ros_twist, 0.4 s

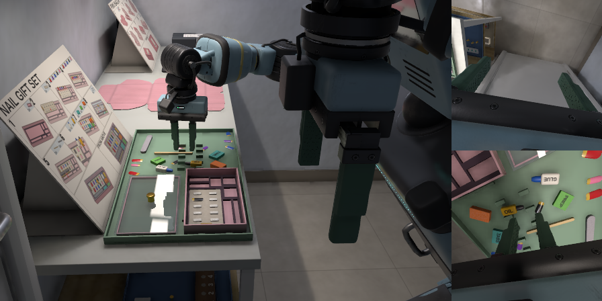R 541 -366 57, -1 1 -100, 99 -15 -1, 28. L 387 261 332, 0 0 -100, 0 100 0, 110. Base. Camera 494 582 536, -5 -88 -46, -100 5 2

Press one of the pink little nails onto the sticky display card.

right_twist: {linear: {x: 0.033, y: -0.169, z: -0.057}, angular: {x: 0.00, y: 0.01, z: -0.17}}
right_gripper: {position: 0.028}
left_twist: {linear: {x: 0.000, y: 0.000, z: 0.000}, angular: {x: 0.00, y: 0.00, z: 0.00}}
left_gripper: {position: 0.110}
cmd_vel: {linear: {x: 0.000, y: 0.000}, angular: {z: 0.000}}
